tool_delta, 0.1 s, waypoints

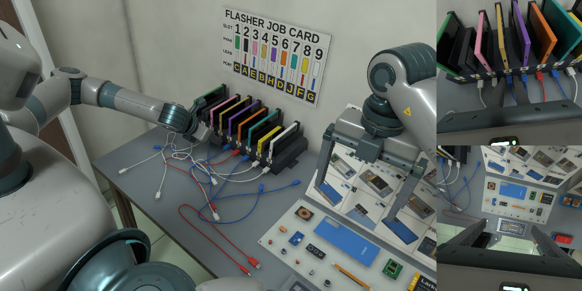R 254 468 410, 0 100 0, 77 0 -64, 128. L -19 725 907, 47 73 49, 72 0 -69, 24. Base. Camera 756, -1 64 77, 100 1 0

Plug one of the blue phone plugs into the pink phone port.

R500500500500500500500 L505498485500498499500 B500500500
